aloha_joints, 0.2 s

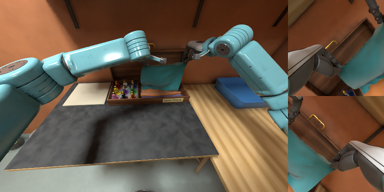R joints 80 45 -44 101 43 -70 34, 670 -244 218, 44 7 -90, 89 13 44, 0, tips 15 42 124, 21 49 125, 4 50 125. L joints 106 9 -82 83 34 -75 71, 667 -37 207, 44 -5 -90, -89 12 -44, 0, tips 15 -39 124, 20 -51 125, 5 -50 123. Torso joints 227. Base. Head -3 43. Camera 185 -4 426, 73 -4 -68, -5 -100 0
[1.842, 0.152, -1.426, 1.451, 0.599, -1.306, 1.235, 0.00, 0.015, -0.039, 0.124, 0.020, -0.051, 0.125, 0.005, -0.050, 0.123, 1.402, 0.783, -0.763, 1.760, 0.754, -1.214, 0.593, 0.00, 0.015, 0.042, 0.124, 0.021, 0.049, 0.125, 0.004, 0.050, 0.125, 0.227, 0.000, 0.000, 0.000, -0.051, 0.750]

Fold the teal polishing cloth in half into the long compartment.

[1.824, 0.164, -1.430, 1.498, 0.613, -1.338, 1.256, 0.00, 0.017, -0.053, 0.118, 0.020, -0.040, 0.121, 0.005, -0.050, 0.123, 1.384, 0.815, -0.782, 1.806, 0.769, -1.232, 0.621, 0.00, 0.017, 0.059, 0.118, 0.020, 0.038, 0.121, 0.005, 0.045, 0.123, 0.228, 0.000, 0.000, 0.000, -0.051, 0.747]
